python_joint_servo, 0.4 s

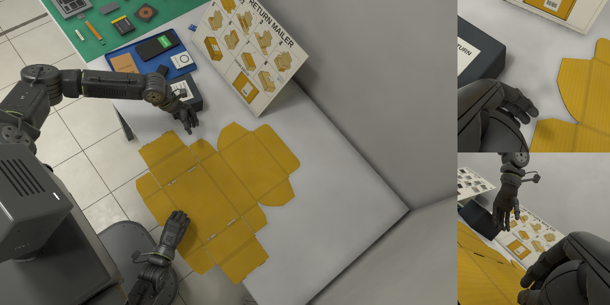R joints -34 11 -24 107 -32 12 26, 319 -15 781, 60 39 -70, 59 37 72, 2, tips 13 32 105, 18 46 105, 4 46 106, -10 47 102, -23 49 92. L joints 34 51 -52 94 67 -52 88, 520 186 844, -5 -81 -58, -66 -41 63, 53, tips 13 -6 105, 18 -72 105, 3 -73 105, -10 -73 102, -23 -74 91. Torso joints 760. Base. Camera 213 -224 1934, 30 23 -93, 79 -60 11
right.servo_j([-0.585, 0.187, -0.416, 1.862, -0.552, 0.213, 0.450])
right.gripper.move(0.002)
right.move_thumb(0.013, 0.032, 0.105)
right.move_index(0.018, 0.046, 0.105)
right.move_middle(0.004, 0.046, 0.106)
right.move_ring(-0.010, 0.047, 0.102)
right.move_little(-0.023, 0.049, 0.092)
left.servo_j([0.587, 0.882, -0.899, 1.643, 1.170, -0.910, 1.535])
left.gripper.move(0.053)
left.move_thumb(0.013, -0.006, 0.105)
left.move_index(0.018, -0.072, 0.105)
left.move_middle(0.003, -0.073, 0.105)
left.move_ring(-0.010, -0.073, 0.102)
left.move_little(-0.023, -0.074, 0.091)
torso.move(0.760)
base.move(0.000, 0.000, 0.000)

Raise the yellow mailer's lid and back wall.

right.servo_j([-0.560, 0.142, -0.385, 1.720, -0.545, 0.399, 0.410])
right.move_middle(0.004, 0.047, 0.106)
left.servo_j([0.524, 0.799, -0.812, 1.495, 1.331, -0.785, 1.618])
left.move_index(0.017, -0.071, 0.105)
